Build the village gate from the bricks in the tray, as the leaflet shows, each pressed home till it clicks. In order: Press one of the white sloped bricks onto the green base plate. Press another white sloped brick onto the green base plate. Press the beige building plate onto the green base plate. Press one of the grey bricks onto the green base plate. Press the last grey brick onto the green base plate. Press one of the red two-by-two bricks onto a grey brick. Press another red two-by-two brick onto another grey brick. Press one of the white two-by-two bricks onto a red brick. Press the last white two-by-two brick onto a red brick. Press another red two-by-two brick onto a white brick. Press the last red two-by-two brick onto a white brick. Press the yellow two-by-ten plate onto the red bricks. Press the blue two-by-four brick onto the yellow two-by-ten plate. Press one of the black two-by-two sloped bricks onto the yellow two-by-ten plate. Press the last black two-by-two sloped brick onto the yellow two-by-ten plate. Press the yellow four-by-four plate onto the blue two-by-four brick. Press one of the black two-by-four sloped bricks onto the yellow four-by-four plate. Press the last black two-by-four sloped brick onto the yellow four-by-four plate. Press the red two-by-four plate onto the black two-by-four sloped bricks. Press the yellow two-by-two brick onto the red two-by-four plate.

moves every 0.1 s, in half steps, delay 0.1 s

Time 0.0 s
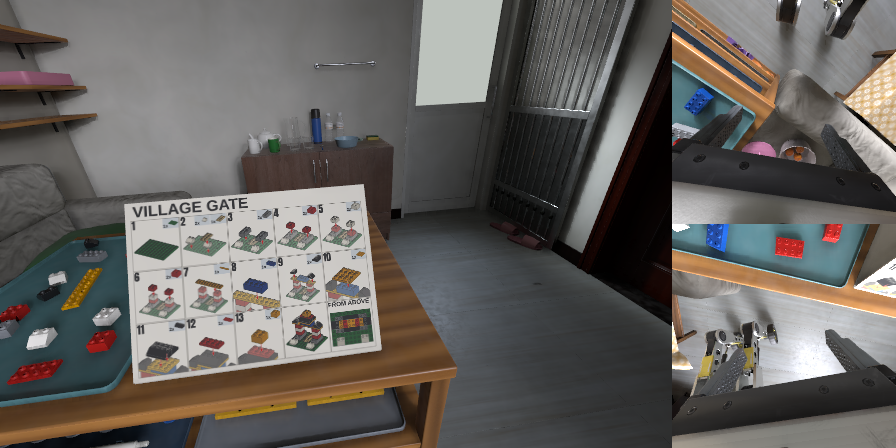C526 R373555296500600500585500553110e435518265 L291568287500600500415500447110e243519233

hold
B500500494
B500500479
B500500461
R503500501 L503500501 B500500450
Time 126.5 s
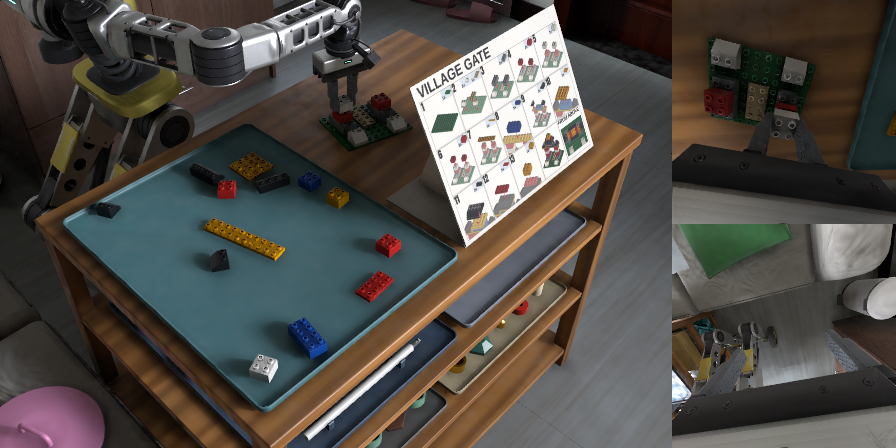C542 R236686630500600500430500572110e252649698 L496712576500600500413501451031e444654525

hold
L500502500
L500504500
L500508500
L500512500
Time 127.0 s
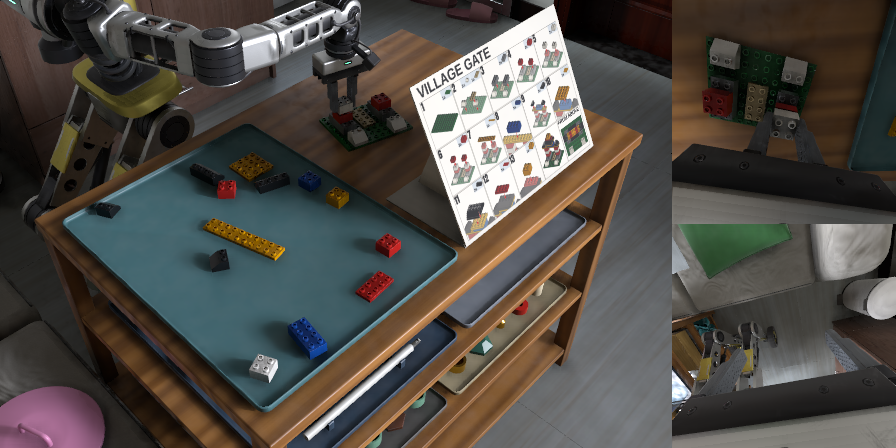C542 R236686630500600500430500572110e252649698 L496713576501600500413501451031e444654525

L500516500
L500522500
L500522500
hold
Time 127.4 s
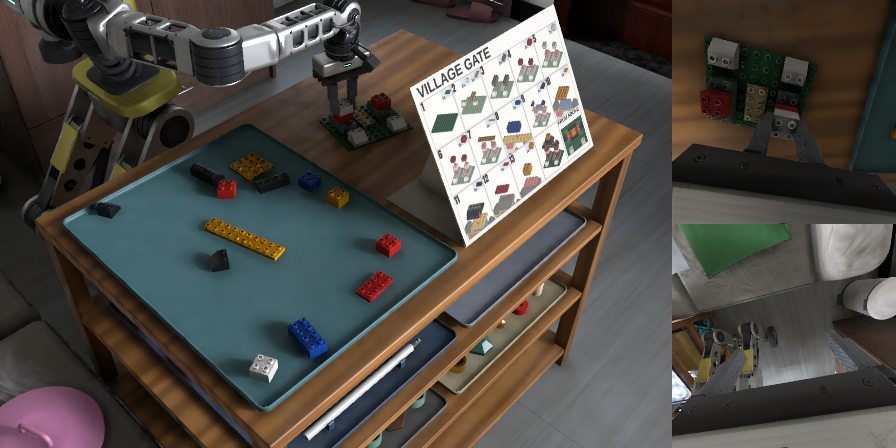C542 R235686630500600500430500572110e252649698 L496714576501600500413501451031e444654525

hold
L500510500
L500500500500502500500
hold
L500498500500500500510
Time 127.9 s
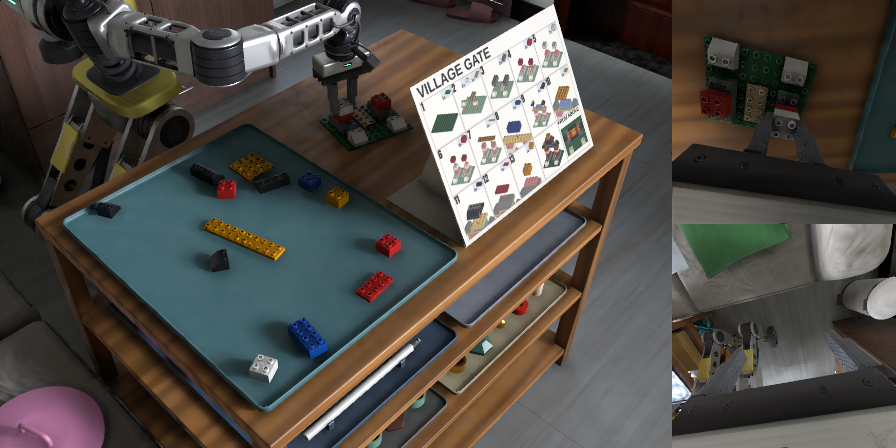C542 R236686630500600500430500572110e252649698 L496714576501600500413501451031e444654525

hold
hold
L500500500
L500496500
L500476500
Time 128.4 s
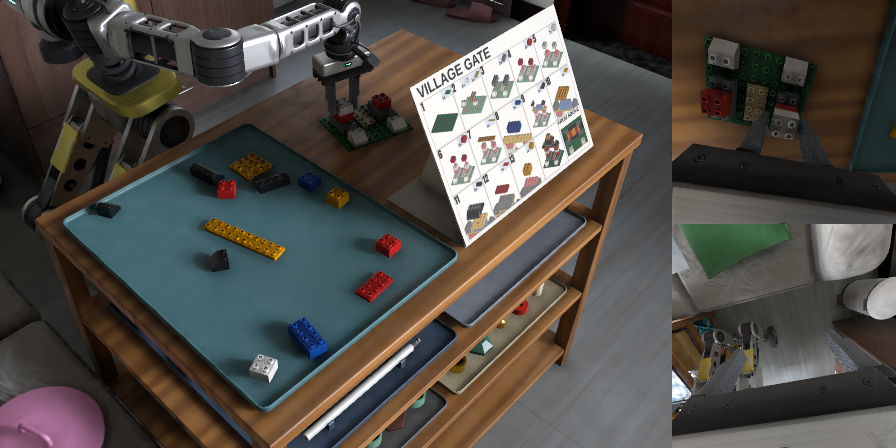C542 R236686630500600500430500572110e252649698 L496714576501600500413501451041e444654525

L499452496
L495434475496496497500
L490430450491492495500
L484446421487490492500
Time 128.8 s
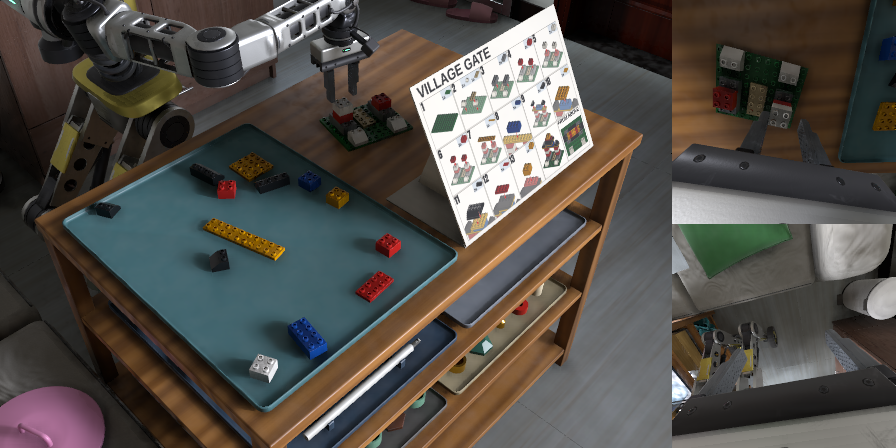C542 R236686630500600500430500572110e252649698 L495703572502600498414501450041e443653524

L481466403487488492505
L478482390487486492500
L477490388485486490500
L477496388485488490500e438546447
